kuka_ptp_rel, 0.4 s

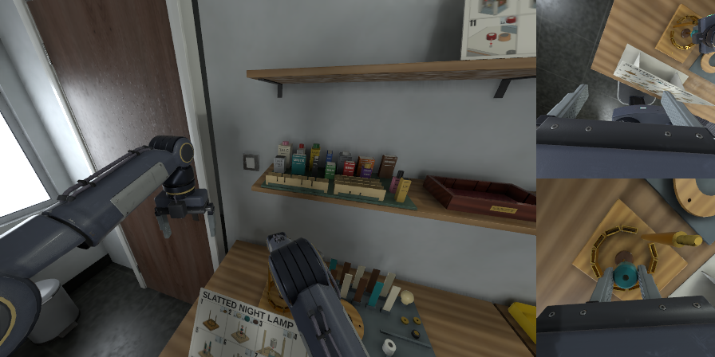R joints -38 65 -42 76 11 52 75, 570 -98 891, 6 -15 -99, -92 -40 1, 35. L joints -20 19 1 63 -20 104 17, 457 187 1260, 0 0 -100, 0 -100 0, 110. Torso joints 543. Base. Camera 66 -4 1591, 91 -5 -41, -5 -100 0

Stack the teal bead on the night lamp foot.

R: PTP_REL {A1 0.76, A2 1.50, A3 0.46, A4 -0.96, A5 0.30, A6 -0.66, A7 0.17}
R: GRIP(26.0)
